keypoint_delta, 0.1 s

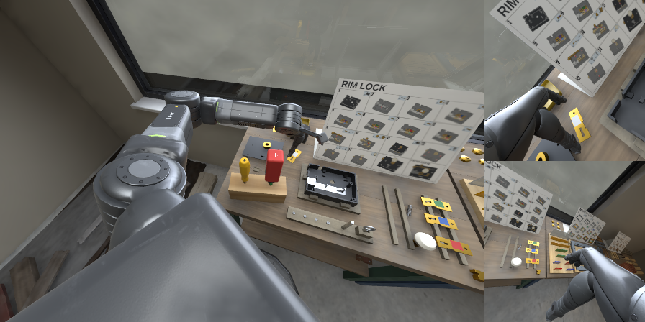R 504 221 -67, 0 100 0, 75 0 66, 96, tips 15 -12 123, 21 106 124, 4 106 125, -13 107 122, -28 104 102. L 194 499 435, 0 100 0, -66 0 -75, 86, tips 15 4 125, 23 -95 127, 6 -99 125, -10 -40 66, -21 -40 59. Base. Head 49 51. Camera 558, -4 80 60, 100 5 0

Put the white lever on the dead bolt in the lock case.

R500500500 L499518500504500504498499497t500498501i500494498m500502501r500500499l500500499 B500500500
